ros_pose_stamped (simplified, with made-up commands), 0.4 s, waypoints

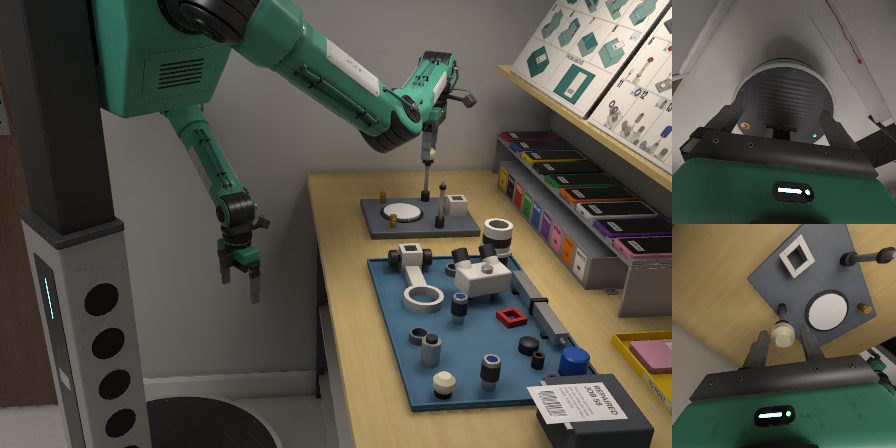R 718 -143 952, -2 1 -100, -90 -44 1, 45. L 269 46 652, 0 0 -100, 0 -100 0, 110. Base. Camera -518 -1132 1494, 62 66 -43, 73 -68 2
right_pose: {position: {x: 0.7178, y: -0.1429, z: 0.9516}, orientation: {x: 0.847, y: -0.531, z: -0.011, w: 0.002}}
right_gripper: {position: 0.0453}
left_pose: {position: {x: 0.2689, y: 0.0464, z: 0.6521}, orientation: {x: -1.000, y: -0.001, z: 0.001, w: 0.001}}
left_gripper: {position: 0.1100}
base: {forward: 0.0000, left: 0.0000, turn_left: 0.000}

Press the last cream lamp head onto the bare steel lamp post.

right_pose: {position: {x: 0.6870, y: -0.1727, z: 0.9964}, orientation: {x: 0.847, y: -0.531, z: -0.011, w: 0.002}}
right_gripper: {position: 0.0543}
left_pose: {position: {x: 0.2688, y: 0.0465, z: 0.6519}, orientation: {x: -1.000, y: -0.001, z: 0.002, w: 0.001}}
base: {forward: 0.0001, left: 0.0001, turn_left: 0.000}
